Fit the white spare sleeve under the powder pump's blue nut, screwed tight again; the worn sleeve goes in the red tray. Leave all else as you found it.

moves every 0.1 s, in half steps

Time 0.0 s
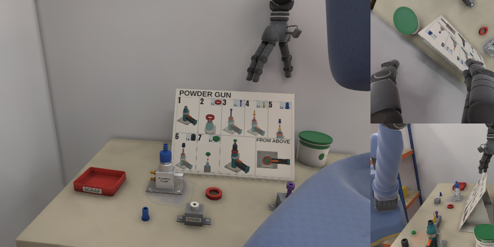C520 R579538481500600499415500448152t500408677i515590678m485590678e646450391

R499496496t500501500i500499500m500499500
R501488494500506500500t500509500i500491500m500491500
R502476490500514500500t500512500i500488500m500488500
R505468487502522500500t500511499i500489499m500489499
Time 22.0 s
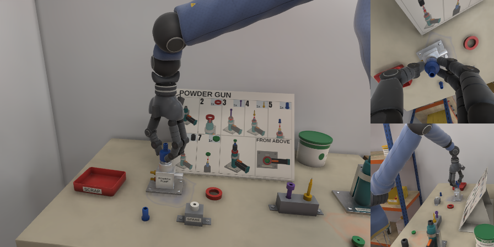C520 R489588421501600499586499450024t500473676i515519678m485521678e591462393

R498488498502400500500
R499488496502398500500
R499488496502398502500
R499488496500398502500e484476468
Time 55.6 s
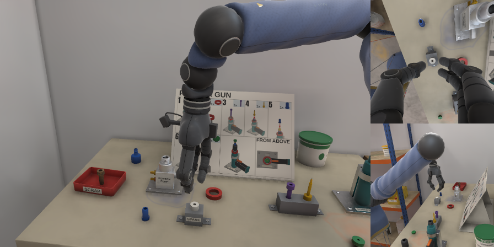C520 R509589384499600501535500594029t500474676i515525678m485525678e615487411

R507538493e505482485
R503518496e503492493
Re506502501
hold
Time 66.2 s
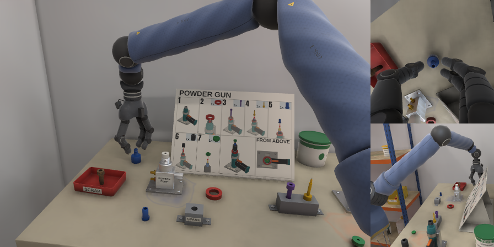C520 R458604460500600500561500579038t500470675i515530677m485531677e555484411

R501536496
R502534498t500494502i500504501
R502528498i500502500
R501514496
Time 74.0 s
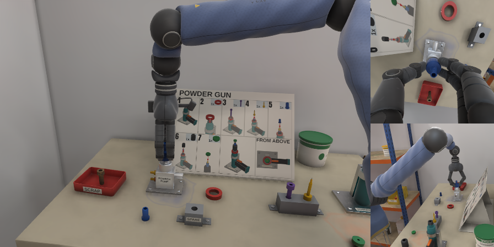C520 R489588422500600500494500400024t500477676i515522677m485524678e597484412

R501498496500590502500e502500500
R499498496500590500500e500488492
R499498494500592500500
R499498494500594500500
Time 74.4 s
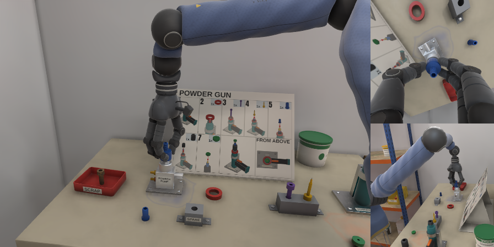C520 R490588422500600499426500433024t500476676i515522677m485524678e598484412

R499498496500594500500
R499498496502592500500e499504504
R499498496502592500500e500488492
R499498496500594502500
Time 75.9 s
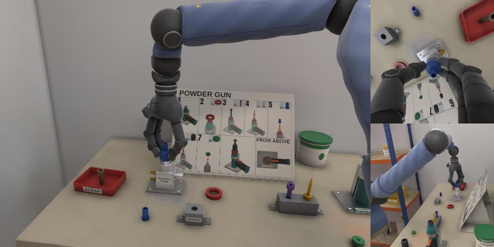C520 R489588421500600500423500564028t500474677i515524677m485526678e598486413

Rt500497500i500503500m500503500
Rt500494500i500506500m500506500
Rt500492500i500507501m500506500
Rt500495500m500504500
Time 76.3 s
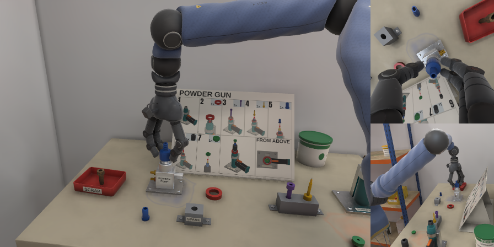C520 R489588421500600500423500563041t500467677i515530678m485532678e598486414

Ri500503500
hold
R500498498500484500500i500501500e499492496
R500498498500448500500
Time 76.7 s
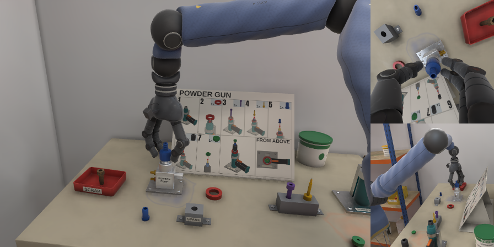C520 R489588421500600500417500555043t500466677i515531678m485532678e598485413

R500496498500418500500
R500496498500406500500
R500496498500404500500
R502496498502402500500
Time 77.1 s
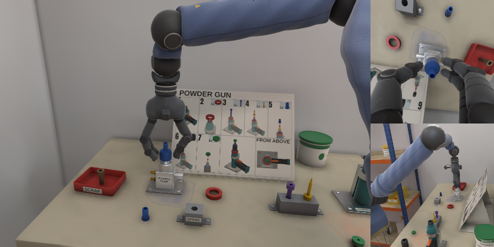C520 R489588421500600499401500489043t500466677i515532678m485532678e597481410

R500496498502404500500
R501496496500404498500
R500496498500404498500
R500496498502402500500
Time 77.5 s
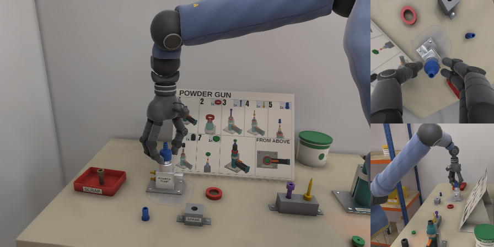C520 R489588421501600500433500426043t500466677i515532678m485532678e596476407

R500496498500402500500
R502496498500404500500
R500496498500404500500
R501496496502404500500
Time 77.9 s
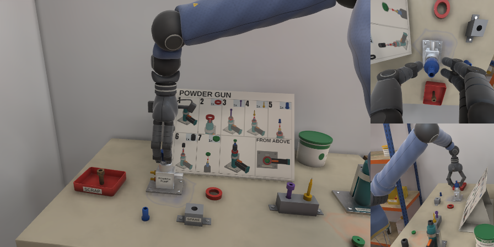C520 R489588421500600499499499400043t500466677i515532678m485532678e595472403

R498496498502402500500
R500496498500402500500
R500496498500404500500
R500496498502404500500
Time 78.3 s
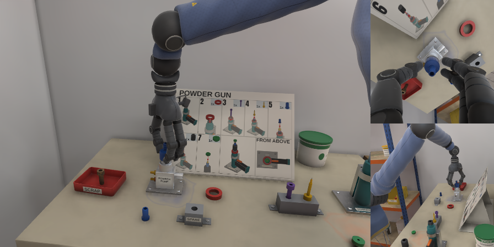C520 R489588421500600500566500425043t500467677i515532678m485532678e594467399

R500496498502402500500
R500496498500404500500
R500496498500404500500
R502496498502402500500
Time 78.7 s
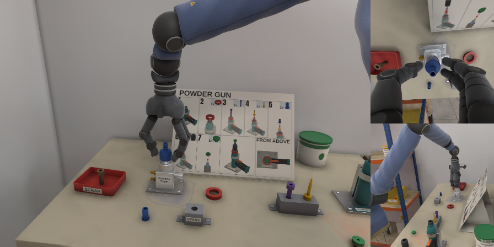C520 R489588421500600500599500487043t500467677i515532678m485532678e591462393

R503496496502400500500
R501496496500400500500
R498496498500400500500
R500498498500398500500
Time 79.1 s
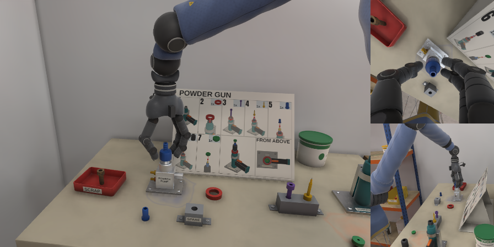C520 R489588421500600500581500558043t500467677i515532678m485532678e589456387

R500496498502398500500
R502496498502406500500
R503496496500442500500
R501498496500478500500
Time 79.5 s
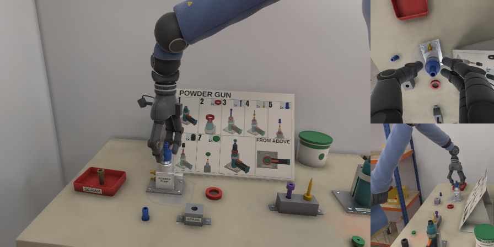C520 R489588421500600499539500592043t500467677i515532678m485532678e586452382

R500498498
hold
hold
Rt500504500i500496500m500495500
R500496498t500505500i500495500e500510512
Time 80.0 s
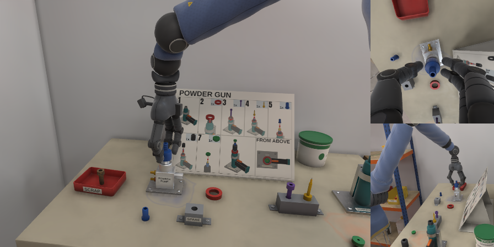C520 R489588421500600500538500592042t500467677i515531678m485531678e586452382

Rt500505500i500495500m500495500e502516519
Rt500505500i500495500m500494500
R500498498t500505500i500495500m500495500
Rt500500499i500495500m500494500
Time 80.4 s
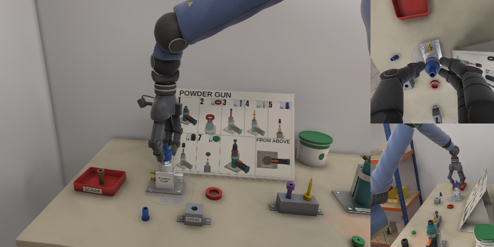C520 R489588421500600500538500592030t500472677i515525678m485525678e587453383

Rt500499500i500495500m500499500
Ri500495500
Rt500505499i500497499m500495498
Rt500516495i500490496m500487496
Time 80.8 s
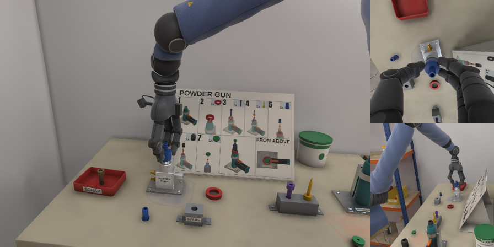C520 R489588422500600500538500592028t500472677i515521678m485524678e586453384

R501496496500506500500t500522492i500486494m500482494e501512516
R500496498500534500500e512526533
R502496498500564500500i500486495m500482494
R503496496500582500500t500521492i500485495m500481494
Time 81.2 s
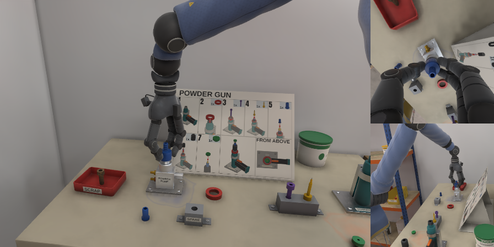C520 R489588422500600500566500575024t500474676i515520677m485522678e589457388

R501496496500594500500t500524490i500483494m500480493
R501496496500600500500t500527489i500481493m500477492
R501496496500600500500t500527488i500480492m500476491
R501496494500598502500
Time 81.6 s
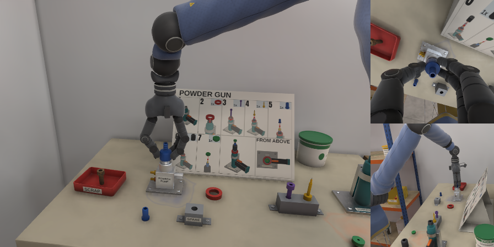C520 R489588422500600500599500513024t500475676i515520677m485523678e591462393

R501496494500598502500t500527488
R501496494500598500500
R499496494500596500500
R499496494500596502500
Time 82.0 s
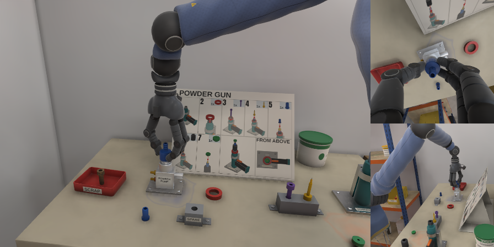C520 R489588422500600500583500444024t500475676i515520677m485522678e593467398

R499496494500596502500
R497496493500598500500
R497496493500598500500
R497496493500594502500
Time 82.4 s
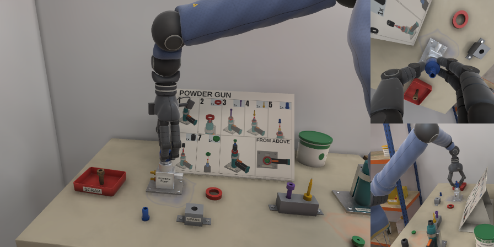C520 R490588422501600500525500403024t500474676i515519677m485522678e595471403

R497496493500592502500
R497496495500590502500e500512510
R497496495502592500500
R495496495502596500500
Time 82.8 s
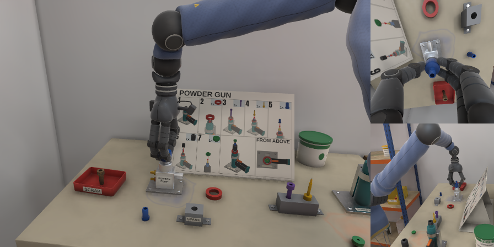C520 R490588421500600500457500410024t500474676i515519677m485522678e596474405

R496496497500598502500
R496496497500598502500
R496496497500598500500
R496496497500596500500
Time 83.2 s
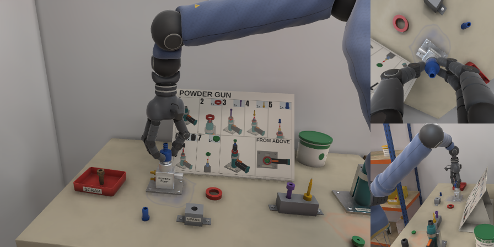C520 R489588421501600500408500461024t500474676i515519677m485522678e596478408

R498496498500596502500
R498496498500598502500
R498496498500598500500
R498496498500598500500
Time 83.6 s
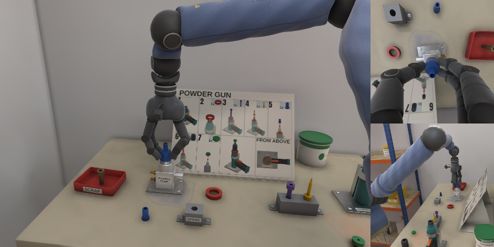C520 R489588421500600500405500532024t500474676i515519677m485522678e597482411

R500496498500592500500
R500496498500560500500
R500496498500522500500
Rt500527489i500483494m500479492
